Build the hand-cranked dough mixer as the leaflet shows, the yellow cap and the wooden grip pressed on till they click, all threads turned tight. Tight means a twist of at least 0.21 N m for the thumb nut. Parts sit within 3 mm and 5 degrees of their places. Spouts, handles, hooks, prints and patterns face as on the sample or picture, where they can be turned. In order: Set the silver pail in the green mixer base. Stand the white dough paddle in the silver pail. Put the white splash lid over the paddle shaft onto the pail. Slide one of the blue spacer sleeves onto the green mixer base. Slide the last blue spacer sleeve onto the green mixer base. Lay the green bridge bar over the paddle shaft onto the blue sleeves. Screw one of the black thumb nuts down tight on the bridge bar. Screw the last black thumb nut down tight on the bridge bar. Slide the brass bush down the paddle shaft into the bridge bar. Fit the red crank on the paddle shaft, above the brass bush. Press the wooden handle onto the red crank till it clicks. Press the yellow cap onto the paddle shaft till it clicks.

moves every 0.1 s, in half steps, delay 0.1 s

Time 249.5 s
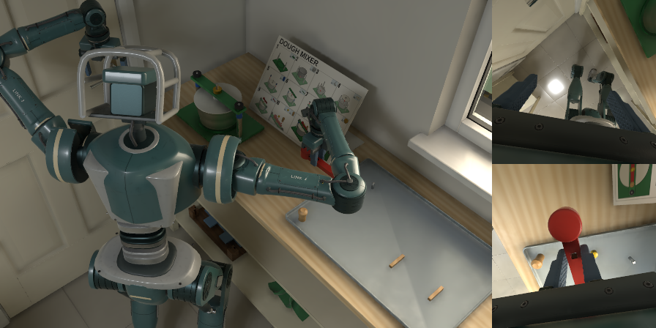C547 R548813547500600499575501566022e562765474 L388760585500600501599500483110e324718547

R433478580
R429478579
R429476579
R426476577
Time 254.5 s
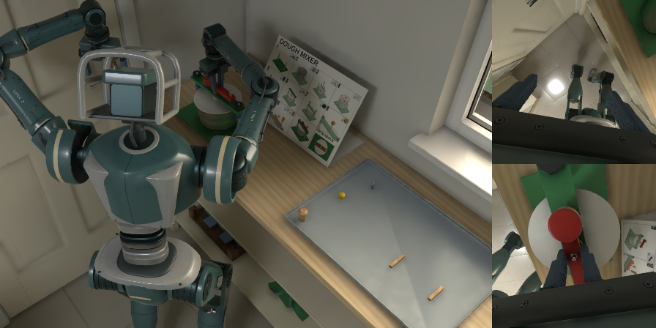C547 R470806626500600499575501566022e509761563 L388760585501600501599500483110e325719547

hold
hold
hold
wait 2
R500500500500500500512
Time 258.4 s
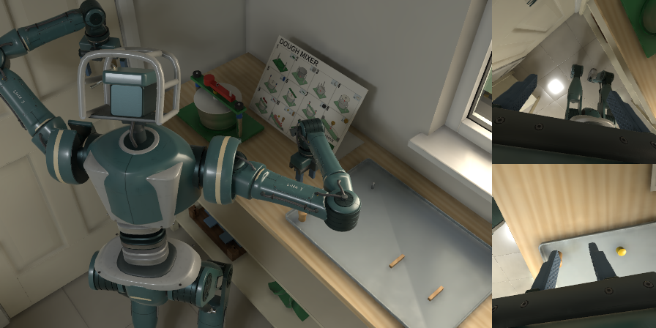C547 R545823525499600500575501566046e552766450 L388760585501600501599500483110e325719547

R544528428500498498500
R537526439
R525524459
R515524476
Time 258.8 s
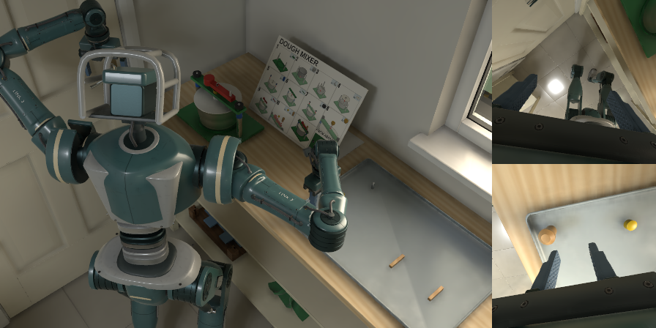C547 R552828512500600500575500566046e545764439 L388760585501600501599500483110e324719547

R507516489
hold
hold
hold
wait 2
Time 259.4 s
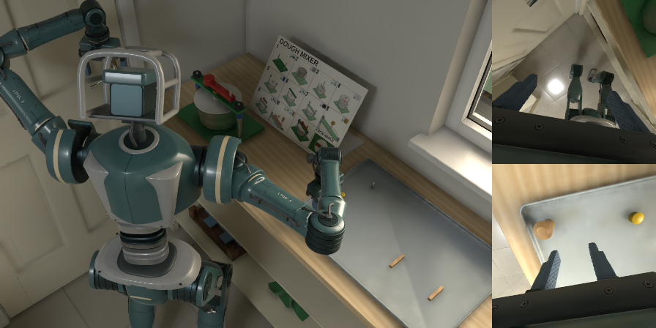C547 R554831510500600500575500566046e543764437 L388760585500600501599500483110e324719547

B499505500
B498513500
B497521499
B496526499
B495527499
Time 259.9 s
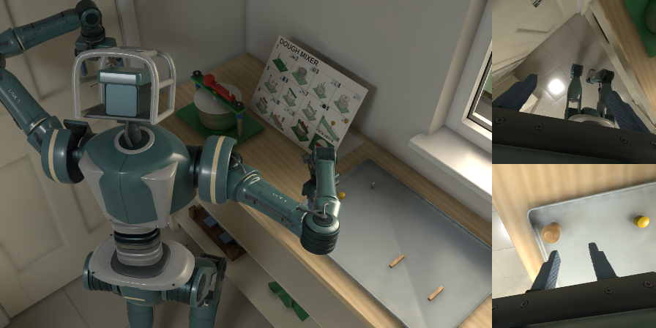C547 R549831510500600500575500566046e538764437 L384760585500600501599500483110e320719547

B496523499
B497515499
hold
hold
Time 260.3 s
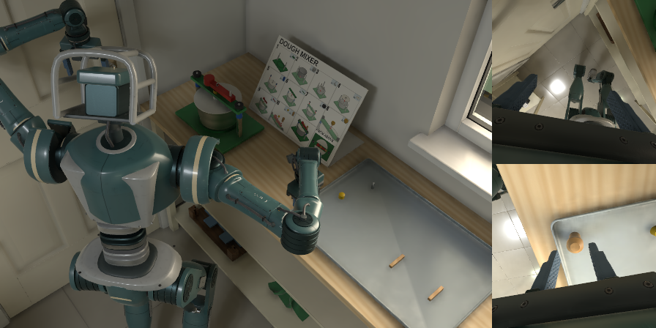C547 R539831510500600500575500566046e528764437 L374760585501600501599499483110e310719548

hold
hold
hold
hold
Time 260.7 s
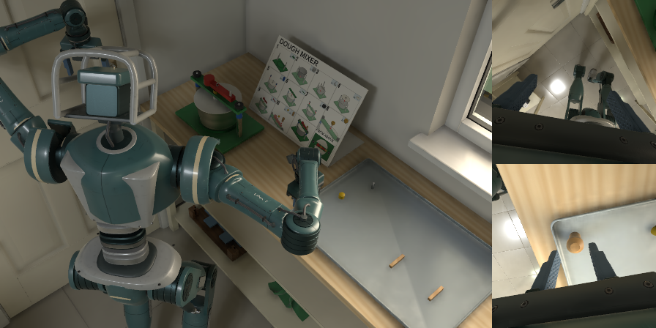C547 R539831510500600500575500566046e528764437 L374760585501600501598500483110e310719548

hold
R500502500
R500508502
R500512502
R500512502
